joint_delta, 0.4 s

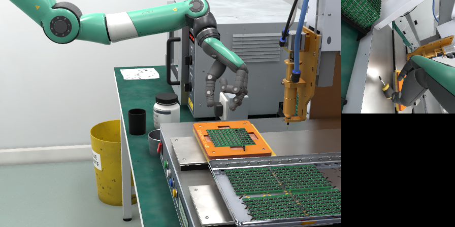R joints 6 41 59 -44 -78 20, 789 -236 194, -30 -44 -85, 80 -59 2, 24, tips 21 27 153, 22 89 155, 8 54 93. Camera 446 -1619 702, 14 92 -36, 99 -14 0

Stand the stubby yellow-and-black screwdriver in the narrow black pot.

R588380718735587455501t500500500i500500500m500500500
